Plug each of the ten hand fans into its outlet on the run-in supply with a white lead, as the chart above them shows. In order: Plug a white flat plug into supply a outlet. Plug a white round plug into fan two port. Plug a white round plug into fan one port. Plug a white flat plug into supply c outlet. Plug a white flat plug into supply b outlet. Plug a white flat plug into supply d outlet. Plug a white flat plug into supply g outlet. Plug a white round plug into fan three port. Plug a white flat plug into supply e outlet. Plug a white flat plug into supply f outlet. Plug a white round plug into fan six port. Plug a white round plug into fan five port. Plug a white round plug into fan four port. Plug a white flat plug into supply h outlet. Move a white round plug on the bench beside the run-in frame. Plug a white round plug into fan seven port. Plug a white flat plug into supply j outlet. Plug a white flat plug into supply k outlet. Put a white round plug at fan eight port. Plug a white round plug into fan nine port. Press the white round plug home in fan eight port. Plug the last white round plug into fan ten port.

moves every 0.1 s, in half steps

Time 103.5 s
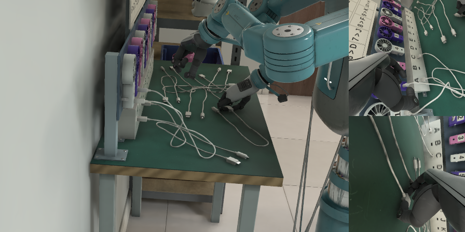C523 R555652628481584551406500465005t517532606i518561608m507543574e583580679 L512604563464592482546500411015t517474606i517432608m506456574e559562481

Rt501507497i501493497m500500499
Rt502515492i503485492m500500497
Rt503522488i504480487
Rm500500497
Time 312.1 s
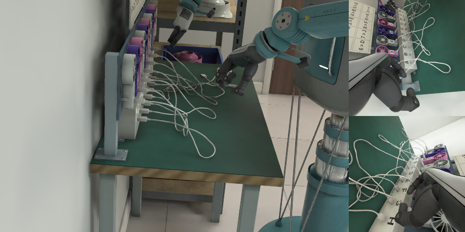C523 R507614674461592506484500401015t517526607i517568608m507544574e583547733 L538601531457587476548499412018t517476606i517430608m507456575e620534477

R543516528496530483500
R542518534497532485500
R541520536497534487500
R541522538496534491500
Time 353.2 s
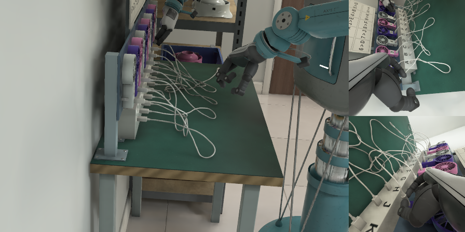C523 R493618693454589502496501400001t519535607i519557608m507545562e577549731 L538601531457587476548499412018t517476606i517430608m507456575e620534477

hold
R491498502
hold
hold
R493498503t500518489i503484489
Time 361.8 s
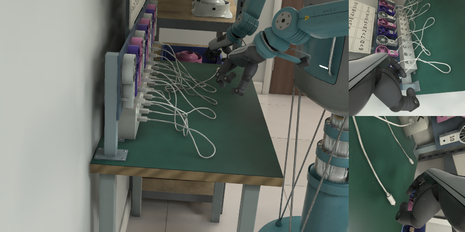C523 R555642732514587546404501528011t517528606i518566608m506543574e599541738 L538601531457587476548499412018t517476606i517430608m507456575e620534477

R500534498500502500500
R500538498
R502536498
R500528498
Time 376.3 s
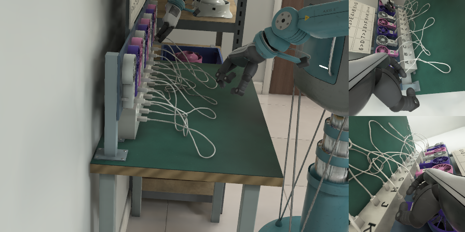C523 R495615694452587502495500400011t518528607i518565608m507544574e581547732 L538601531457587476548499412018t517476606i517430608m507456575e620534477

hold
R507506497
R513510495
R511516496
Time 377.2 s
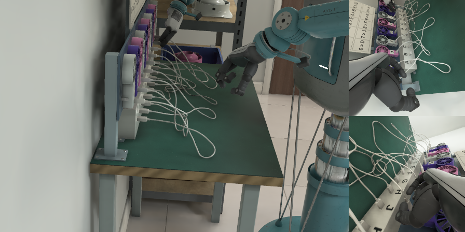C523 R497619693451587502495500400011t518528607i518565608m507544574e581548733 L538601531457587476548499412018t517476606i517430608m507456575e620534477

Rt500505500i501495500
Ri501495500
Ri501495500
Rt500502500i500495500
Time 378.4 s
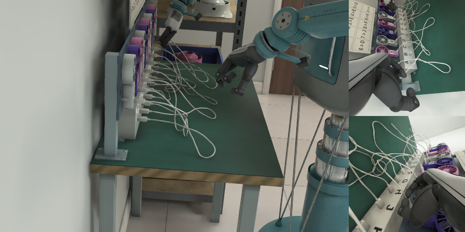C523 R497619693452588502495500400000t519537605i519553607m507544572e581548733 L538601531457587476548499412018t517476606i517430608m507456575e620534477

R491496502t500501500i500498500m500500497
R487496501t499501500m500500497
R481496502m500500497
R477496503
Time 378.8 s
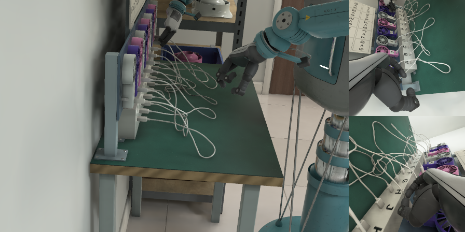C523 R496619693452588502496500400000t519537605i519553607m507544568e580548732 L538601531457587476548499412018t517476606i517430608m507456575e620534477

R477494503
R481498502t499500501i500499500
Rm500500501
Rm500500502
Rt499499501m500500503
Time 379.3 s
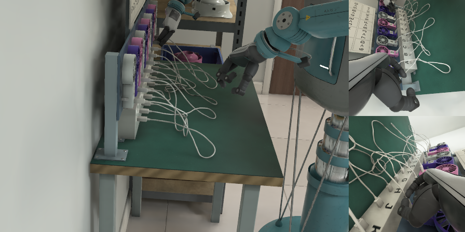C523 R495619693452588502496500400000t519536605i520553607m507544569e579549732 L538601531457587476548499412018t517476606i517430608m507456575e620534477

Ri499500501
Rm500500502
R485498503t498498501i499503501m499500502
R487498503t499495502i499509501m499500502
R489498502t498493502i498512501m500500502
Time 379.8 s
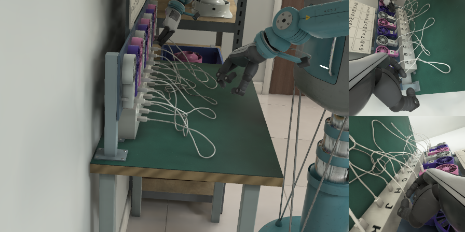C523 R495619693452588502496500400000t518534606i519554605m506544572e579549732 L538601531457587476548499412018t517476606i517430608m507456575e620534477

R494498501t499494502i498513503m500500502
R498500498t500497500i498512503m500500502
R506502499i499503501
R506496501
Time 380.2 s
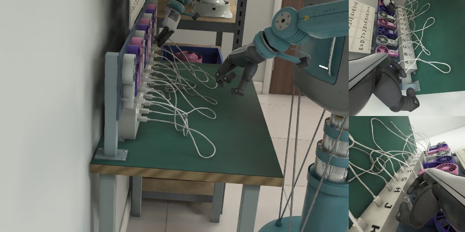C523 R494619693451587502495500400012t518529607i517568608m506544574e580549732 L538601531457587476548499412018t517476606i517430608m507456575e620534477

R506488499i500498500
R509478498
R516472501
R531472509500504500500
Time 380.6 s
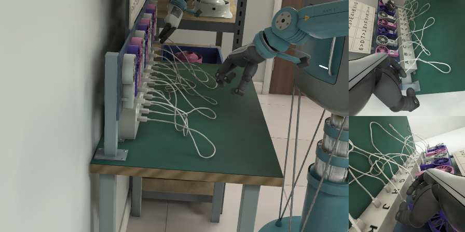C523 R497615693451587502495500400011t518528606i517566608m506544574e582546733 L538601531457587476548499412018t517476606i517430608m507456575e620534477

R543476520500510502500
R555488541499520504500
R563498557499528504500
R565506568501532504500e579460515
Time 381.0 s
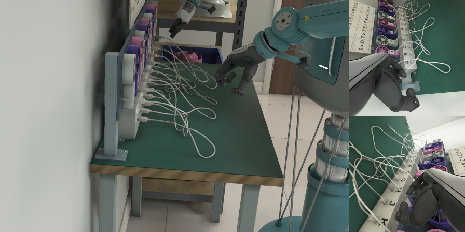C523 R508612702450586509482500402011t518528606i517566608m506544574e595538738 L538601531457587476548499412018t517476606i517430608m507456575e620534477

R561510569501534504500e572470510
R547516566502536502500
R531520562502536502500
R516524557500536500500
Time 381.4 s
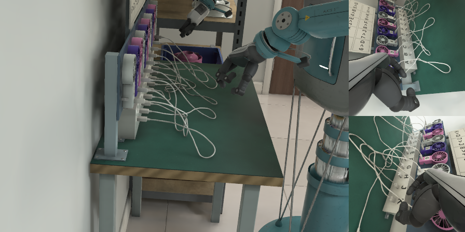C523 R518615716452585523457500410011t518528606i517566608m506544574e607533739 L538601531457587476548499412018t517476606i517430608m507456575e620534477

R506526555500536500500
R503528554500538500500
R501530551500538500500
R497530551500536500500
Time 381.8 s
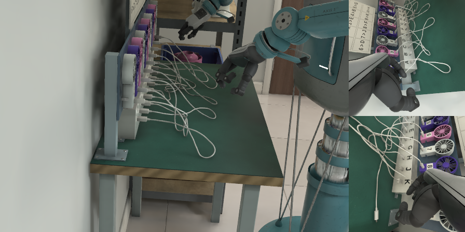C523 R519621728460585535434500425011t518528606i517566608m506544574e605530738 L538601531457587476548499412018t517476606i517430608m507456575e620534477

R492532545500536500500
R484536535500536498500
R476542525498538498500
R467548519498538498500
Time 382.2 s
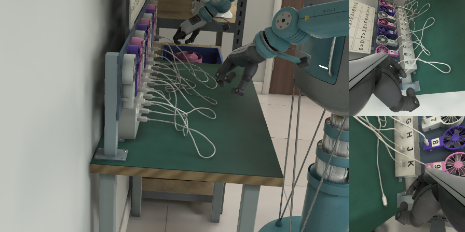C523 R516629736472586543416500446011t518528606i517566608m506544574e595532737 L538601531457587476548499412018t517476606i517430608m507456575e620534477

R466550517498536498500
R466548515496536499500
R469542512496534499500
R476532509498524500500
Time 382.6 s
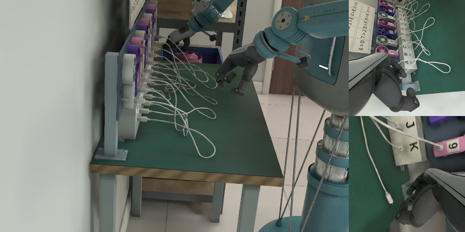C523 R509639740485587547405500470011t518528606i517566608m506544574e588544736 L538601531457587476548499412018t517476606i517430608m507456575e620534477

R485522505498514500500
R491510502500508500500
hold
hold
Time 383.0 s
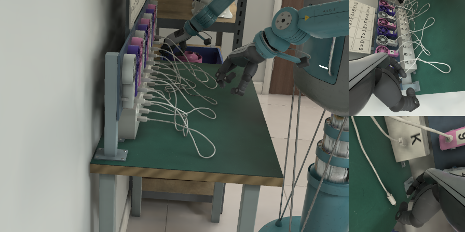C523 R508642741489587547403500477011t518528606i517566608m506544574e587548735 L538601531457587476548499412018t517476606i517430608m507456575e620534477

hold
hold
R500510500
R500524498
R502534498
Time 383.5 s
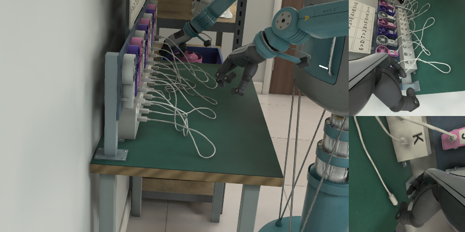C523 R508644740489587547403500477011t518528606i517566608m506544574e587550735 L538601531457587476548499412018t517476606i517430608m507456575e620534477

R502536500
R500534500
R500526500
R500518500
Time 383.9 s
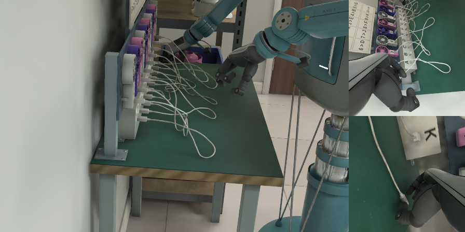C523 R508650741489587547403500477011t518528606i517566608m506544574e586556733 L538601531457587476548499412018t517476606i517430608m507456575e620534477

R500512500
hold
R502506500
Rt500502500i501497500
Rt500504500i501495500
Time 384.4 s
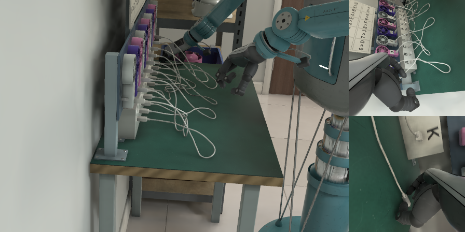C523 R507652741488587547403500477011t518529606i517565607m506544574e586557733 L538601531457587476548499412018t517476606i517430608m507456575e620534477

hold
Rt500503500i500495500
Rt500502500i500496501
Rt500502500i500496501
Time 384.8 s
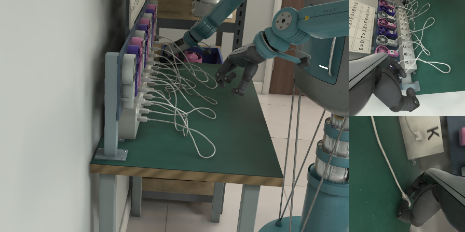C523 R507652741488587547403500477004t517533606i518560607m506544574e586557733 L538601531457587476548499412018t517476606i517430608m507456575e620534477

Rt500502500i500496500
Rt500503500i500495500
Rt500500501
Rt501502499i501497499
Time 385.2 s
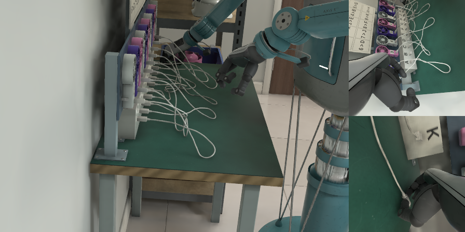C523 R507652740488587547403500477001t517534607i518557608m506544574e586557733 L538601531457587476548499412018t517476606i517430608m507456575e620534477

Rt501511493i502490493m500500498
Rt503519488i504483488m500500497
R502504498t503521487i504481487m500500497
R502494498t503521487m500500497
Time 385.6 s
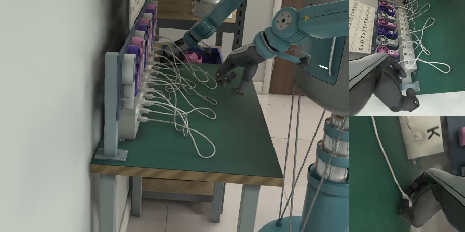C523 R508652741489587547403500477000t518535605i519557607m506544571e586557733 L538601531457587476548499412018t517476606i517430608m507456575e620534477

R502482500m500500497
R502470509500502500500t503520487i504482488m500500497
R505468515t502516491i503485491m500500497
R509478533500506500500t501512493i502488493m500500497
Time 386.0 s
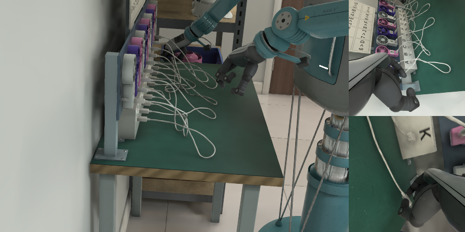C523 R508647742489587547403500477000t518536606i519556607m506544568e587552734 L538601531457587476548499412018t517476606i517430608m507456575e620534477

R512488546500508500500t501509495i502491495m500500497
R514490548498508500500m500500497
R514486540498502500500m500500497
R508474512496488499500
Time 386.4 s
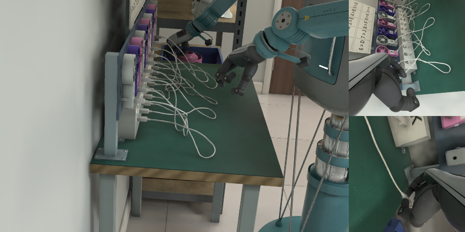C523 R511644751491588547402500482000t518536606i519557608m506544564e588548735 L538601531457587476548499412018t517476606i517430608m507456575e620534477

R501462484494472499500m500501499
R499456469494464499500
R499456465492464498500
R501458467493464496500t501512493i502489493
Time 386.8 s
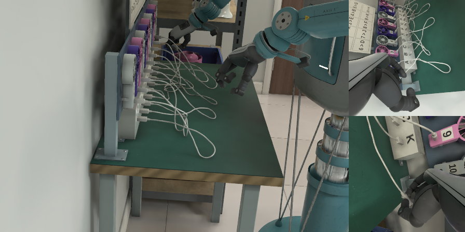C523 R511635746482590540409500460000t518536606i519557608m506545563e590539736 L538601531457587476548499412018t517476606i517430608m507456575e620534477

R501458469493464496500t501514492i502487492
R494462472495462497500t502516491i502485490
R489468477495462497500t502513493i500487491
R483474482497462497500i502487491m500501499
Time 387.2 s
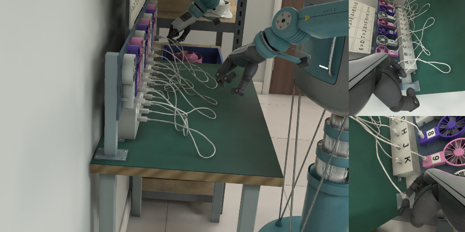C523 R510628740475592530423500436000t517536606i519557608m506545563e592536737 L538601531457587476548499412018t517476606i517430608m507456575e620534477

R479476485497462497500t502510495i502489494
R476478487498462498500t503512493i503487492
R478480489498462498500t503515491i503485490
R478478489498462498500t503517490i504484489
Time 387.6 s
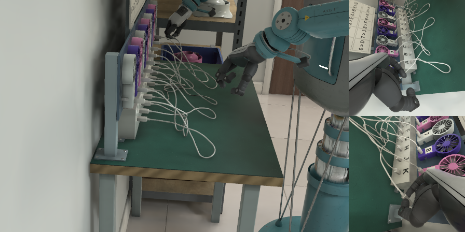C523 R505623736469593521444500417000t518536606i519556608m506546562e590539736 L538601531457587476548499412018t517476606i517430608m507456575e620534477

R480478489498462498500t503519488i504482487
R485484493500464502500t503521486i504480485
R490490498503466507500
R493494503502466509500
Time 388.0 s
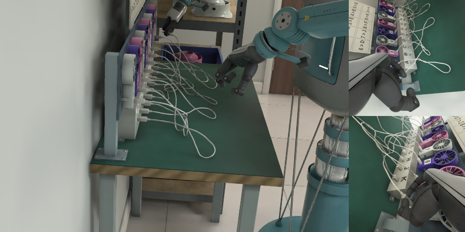C523 R501619734463592512468500405000t518536606i519556608m506546562e586546735 L538601531457587476548499412018t517476606i517430608m507456575e620534477

R495496505502464511500t502517489i503483488
R492496507502466511500t502513492i503487491m500500499
R490496506502470511500t501509495i501490494
R489498504501482506500i502491494
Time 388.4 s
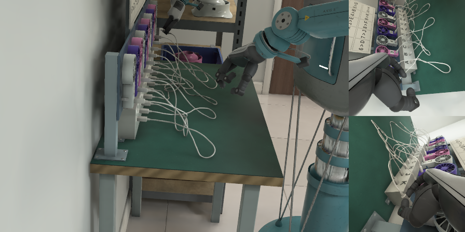C523 R499618735454589503493499400000t518536606i518556608m506546561e581552732 L538601531457587476548499412018t517476606i517430608m507456575e620534477

R489500502m500500501
R492500500
R496500499502500500500
hold
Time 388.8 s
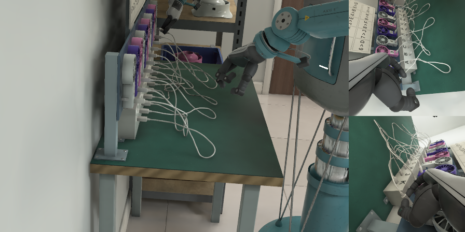C523 R498618735453588501495499400000t518536606i519556608m506546562e578554730 L538601531457587476548499412018t517476606i517430608m507456575e620534477

hold
hold
hold
R498502502499500494500
R495504503499500487500
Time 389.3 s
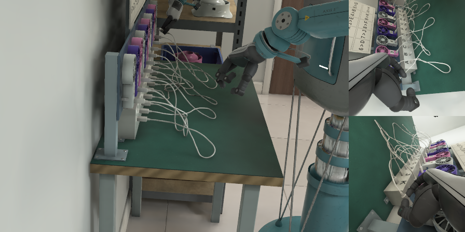C523 R498618736455589502496500400000t518536606i519556607m506546562e578555730 L538601531457587476548499412018t517476606i517430608m507456575e620534477

R494508501499500485500
R496508499501500486500
R498504500500500492500
hold
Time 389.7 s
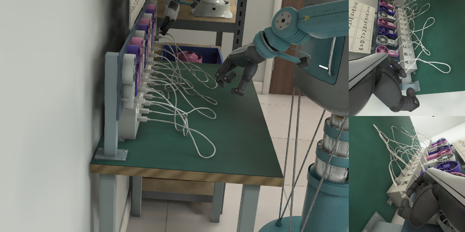C523 R497619735462593501496500400000t518536606i519556607m506546562e571558725 L538601531457587476548499412018t517476606i517430608m507456575e620534477

R500500500
hold
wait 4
R498500500
R496500499
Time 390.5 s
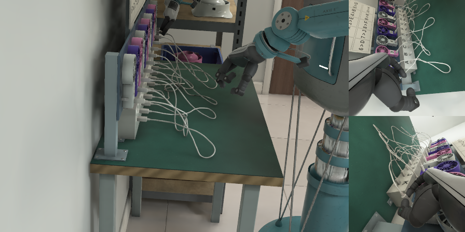C523 R497619736463593501496500400000t518536606i519556607m506546562e571558725 L538601531457587476548499412018t517476606i517430608m507456575e620534477

R494500499
R494500501
R494500501
R496500499
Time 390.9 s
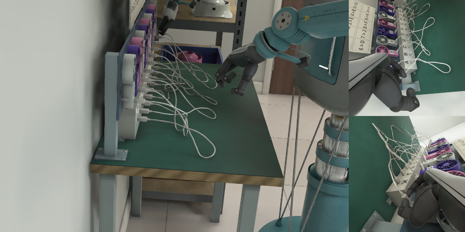C523 R496620735463593501496500400000t518536606i519557608m506546562e569558723 L538601531457587476548499412018t517476606i517430608m507456575e620534477

R496500499t500508496i502490494
R496500499
R496500499t500510495i502489493
Rt501512494i503487492
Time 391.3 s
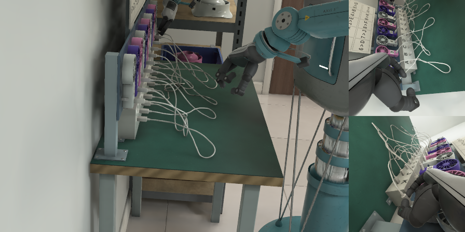C523 R495620735463593501496500400000t518536606i519556607m506546562e568559723 L538601531457587476548499412018t517476606i517430608m507456575e620534477

Rt501514492i503485490
Rt502517491i504484489
R498498502t502520488i505481486
R496496501t502521487i504480485
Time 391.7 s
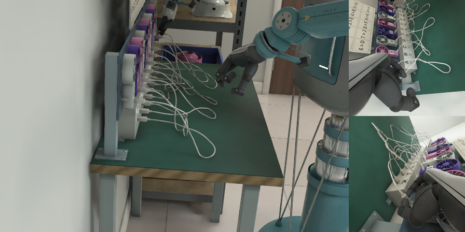C523 R495620735463593501496500400000t518536606i519556607m506546562e568559722 L538601531457587476548499412018t517476606i517430608m507456575e620534477

R493492503i505480485
R489492504
R487494501
hold
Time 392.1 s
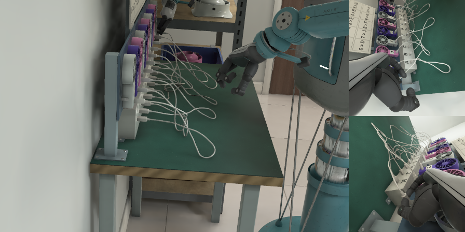C523 R494619735463593501496500400000t519536606i519557608m506546562e564558720 L538601531457587476548499412018t517476606i517430608m507456575e620534477

hold
hold
hold
hold
hold
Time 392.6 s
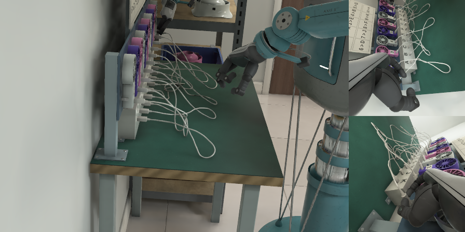C523 R494619736463593501496500400000t519537606i519557608m506546562e564558720 L538601531457587476548499412018t517476606i517430608m507456575e620534477

R496498501t501516490i504483488
R498500500t500506497i501493496
Rt500499500i500500501
R498500500500500500500t500499500i500501500
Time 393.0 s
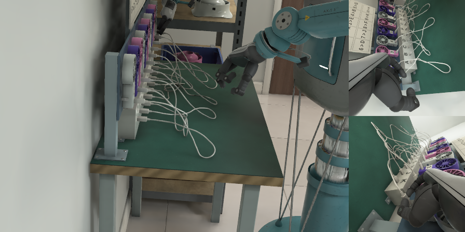C523 R494619735463593501496500400001t519535606i518557608m506546562e565558721 L538601531457587476548499412018t517476606i517430608m507456575e620534477

R498500500t500498500i500502500
Rt500498500i500502499
Rt500495501i499506500m500500501
Rt499494501i499506500m500499505
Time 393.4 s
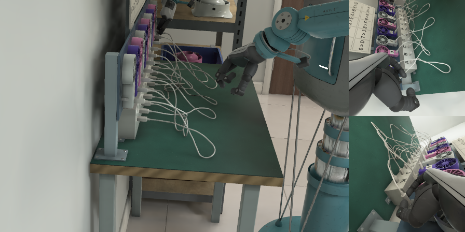C523 R494619735463593501496500400007t519532607i518561608m506546563e565558721 L538601531457587476548499412018t517476606i517430608m507456575e620534477

Rt499497500i500504500m500499506
Rt499500500i500501500m500500506
Rm500500506
Rm500499505
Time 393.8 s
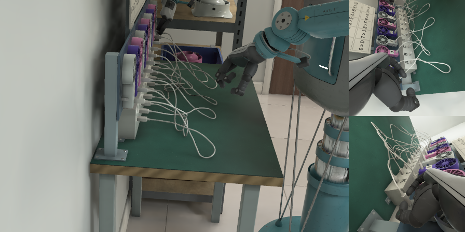C523 R494619735463593501496500400009t518530607i518564608m506545571e565558721 L538601531457587476548499412018t517476606i517430608m507456575e620534477

R504500501m500499504
R513502499
R521502498
R521500496m500500501
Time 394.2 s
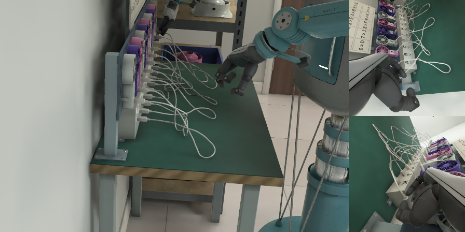C523 R497619735463593502496500400009t518530607i518564608m506544573e570558724 L538601531457587476548499412018t517476606i517430608m507456575e620534477

R515500497
hold
R502500498
hold
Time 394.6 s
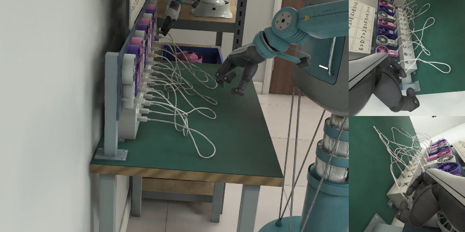C523 R498619735463593501496500400008t518530607i518564608m506544574e573557727 L538601531457587476548499412018t517476606i517430608m507456575e620534477

Rt499505500i500495500
hold
Ri501495500
Ri500496500
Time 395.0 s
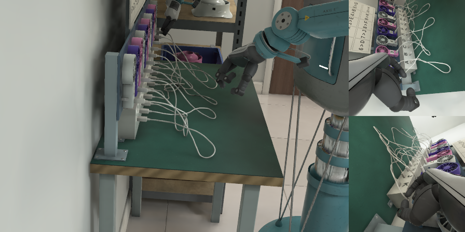C523 R498619735463593501496500400002t517535607i518559608m506544574e574557727 L538601531457587476548499412018t517476606i517430608m507456575e620534477

R500500500t500497499i500499499
Rt501502497i501496497m500500499
Rt501510494i502489494m500500497
Rt502517491i503484491
